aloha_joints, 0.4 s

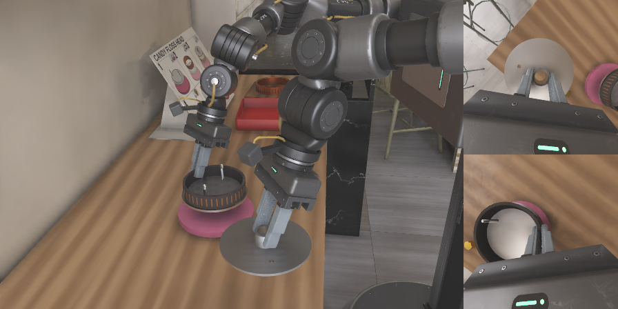R joints 102 -10 -114 57 -55 11 -51, 669 75 88, 31 21 -93, 57 -82 0, 6. L joints 125 49 -127 110 -68 -2 -17, 557 399 148, 34 9 -94, 27 -96 0, 31. Torso joints 705. Base. Camera 629 941 562, -4 -89 -45, -100 7 -5
[2.182, 0.862, -2.210, 1.924, -1.186, -0.032, -0.299, 0.28, 1.781, -0.176, -1.998, 0.991, -0.964, 0.197, -0.890, 0.06, 0.705, 0.000, 0.000, 0.000]

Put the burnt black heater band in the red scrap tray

[2.184, 0.862, -2.209, 1.927, -1.188, -0.032, -0.296, 0.00, 1.794, -0.171, -1.991, 1.002, -0.972, 0.201, -0.886, 0.00, 0.706, 0.000, 0.000, 0.000]
